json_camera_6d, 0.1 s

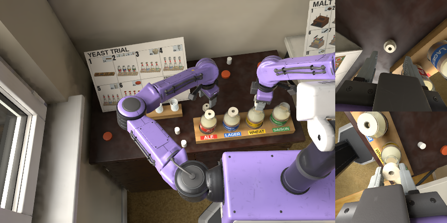R 347 -34 1106, 10 46 88, 19 -88 44, 37. L 170 -54 1260, 13 47 88, 58 68 -45, 58. Base. Camera 1193, -11 -46 -88
{"right": {"position": [0.347, -0.034, 1.106], "rotation": [-0.977, -0.120, 0.176, 0.188, -0.877, 0.442], "gripper": 0.037}, "left": {"position": [0.170, -0.054, 1.260], "rotation": [0.808, -0.561, 0.182, 0.576, 0.684, -0.448], "gripper": 0.058}, "base": [0.000, 0.000, 0.000]}

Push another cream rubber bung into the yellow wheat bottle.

{"right": {"position": [0.347, -0.034, 1.106], "rotation": [-0.977, -0.120, 0.176, 0.188, -0.877, 0.443], "gripper": 0.000}, "left": {"position": [0.171, -0.047, 1.275], "rotation": [0.819, -0.544, 0.180, 0.563, 0.703, -0.435], "gripper": 0.058}, "base": [0.000, 0.000, 0.000]}
